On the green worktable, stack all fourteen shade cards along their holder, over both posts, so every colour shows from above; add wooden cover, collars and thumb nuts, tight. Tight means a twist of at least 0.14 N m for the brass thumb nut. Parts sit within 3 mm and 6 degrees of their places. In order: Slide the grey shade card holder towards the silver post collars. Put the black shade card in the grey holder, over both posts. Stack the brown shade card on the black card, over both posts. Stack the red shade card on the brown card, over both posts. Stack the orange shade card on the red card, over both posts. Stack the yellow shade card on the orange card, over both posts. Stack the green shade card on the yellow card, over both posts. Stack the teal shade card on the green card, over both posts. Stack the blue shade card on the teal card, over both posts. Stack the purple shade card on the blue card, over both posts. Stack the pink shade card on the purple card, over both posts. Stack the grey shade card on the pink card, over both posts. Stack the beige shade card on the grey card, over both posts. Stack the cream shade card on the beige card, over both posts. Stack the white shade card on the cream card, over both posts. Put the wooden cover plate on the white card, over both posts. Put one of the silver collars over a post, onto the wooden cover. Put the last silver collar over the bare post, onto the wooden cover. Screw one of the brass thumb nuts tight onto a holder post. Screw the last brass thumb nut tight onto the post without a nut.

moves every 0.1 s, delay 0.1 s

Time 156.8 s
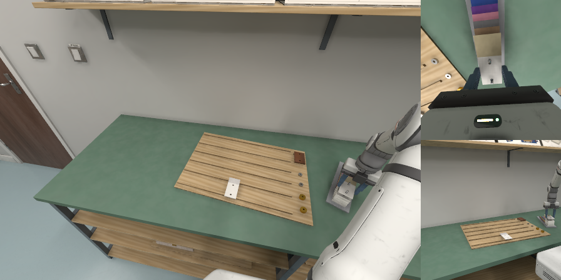C541 R638659357500600500577500436049e588543302

R500504499
R500504499
R500505500
hold
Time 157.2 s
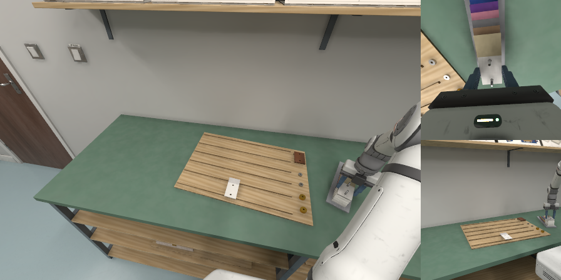C541 R638661356500600500577500436049e588543303

R500501500
R500500500
R500500500
hold
hold
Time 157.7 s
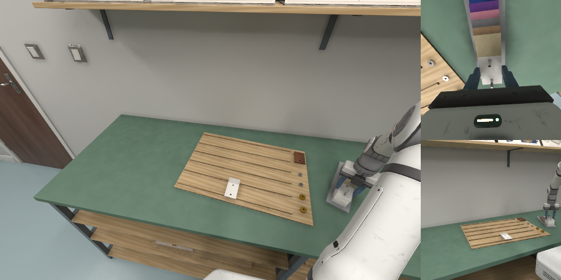C541 R638662357500600500577500436049e589544303

R500500500500500500514
R500500500500500500513
hold
hold
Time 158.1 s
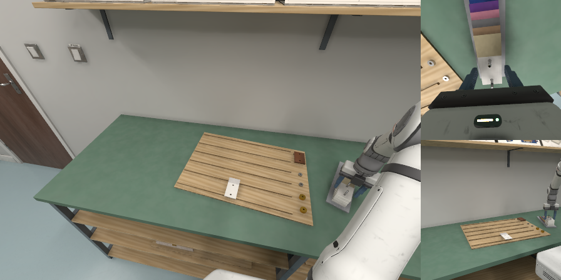C541 R638662357500600500577500436062e589544303

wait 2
R500491500
R498481500500500500503
R489471500500498500500
R476467501500497500500
